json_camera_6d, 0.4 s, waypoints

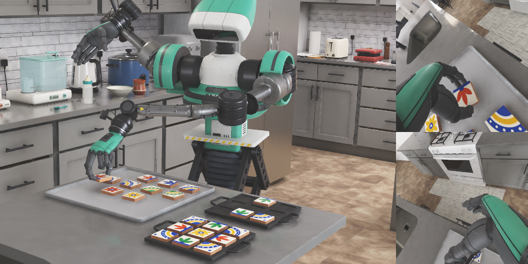R -351 -258 2117, -11 75 -65, -89 21 39, 96, tips 15 -12 123, 21 106 124, 4 106 125, -13 107 122, -28 104 102. L -308 133 2053, -4 98 20, 67 -12 73, 46, tips 15 -16 124, 24 -77 126, 7 -77 125, -10 -41 60, -21 -40 54. Base. Camera 632, 3 -98 -21
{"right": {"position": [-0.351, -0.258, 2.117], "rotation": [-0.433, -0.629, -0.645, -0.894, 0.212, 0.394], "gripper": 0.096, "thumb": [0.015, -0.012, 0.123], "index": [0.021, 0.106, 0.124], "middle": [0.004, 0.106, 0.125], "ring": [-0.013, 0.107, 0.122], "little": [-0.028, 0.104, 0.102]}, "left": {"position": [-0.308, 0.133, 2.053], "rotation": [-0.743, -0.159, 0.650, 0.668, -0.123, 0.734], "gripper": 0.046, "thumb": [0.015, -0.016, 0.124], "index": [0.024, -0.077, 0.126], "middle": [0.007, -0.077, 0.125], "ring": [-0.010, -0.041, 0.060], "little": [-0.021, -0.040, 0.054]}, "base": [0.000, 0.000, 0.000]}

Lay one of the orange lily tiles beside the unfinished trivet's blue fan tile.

{"right": {"position": [-0.350, -0.258, 2.117], "rotation": [-0.433, -0.629, -0.646, -0.895, 0.210, 0.395], "gripper": 0.096, "thumb": [0.015, -0.012, 0.123], "index": [0.021, 0.106, 0.124], "middle": [0.004, 0.106, 0.125], "ring": [-0.013, 0.107, 0.122], "little": [-0.028, 0.104, 0.102]}, "left": {"position": [-0.201, 0.135, 2.010], "rotation": [-0.520, -0.195, 0.831, 0.853, -0.077, 0.516], "gripper": 0.031, "thumb": [0.016, -0.028, 0.122], "index": [0.023, -0.071, 0.125], "middle": [0.006, -0.071, 0.124], "ring": [-0.010, -0.042, 0.056], "little": [-0.021, -0.041, 0.051]}, "base": [0.000, 0.000, 0.000]}
